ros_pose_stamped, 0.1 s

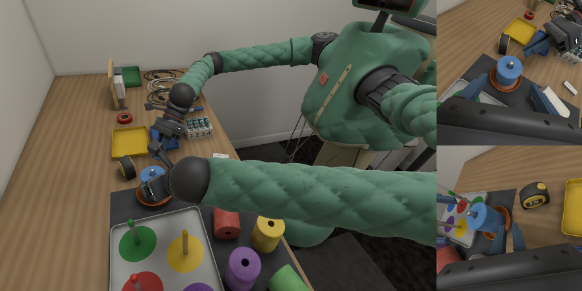R 855 257 81, 43 58 -69, 54 -78 -32, 13. L 827 401 128, 35 -61 -71, -87 -50 1, 90. Camera 773 789 592, -16 -73 -66, -99 15 8
right_pose: {position: {x: 0.8548, y: 0.2571, z: 0.0809}, orientation: {x: -0.894, y: -0.218, z: -0.301, w: 0.250}}
right_gripper: {position: 0.0134}
left_pose: {position: {x: 0.8270, y: 0.4009, z: 0.1283}, orientation: {x: 0.801, y: -0.461, z: 0.329, w: 0.194}}
left_gripper: {position: 0.0900}

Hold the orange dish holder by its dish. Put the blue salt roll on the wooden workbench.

right_pose: {position: {x: 0.8732, y: 0.2806, z: 0.0527}, orientation: {x: -0.894, y: -0.218, z: -0.301, w: 0.250}}
left_pose: {position: {x: 0.8385, y: 0.3840, z: 0.1079}, orientation: {x: 0.801, y: -0.460, z: 0.330, w: 0.193}}
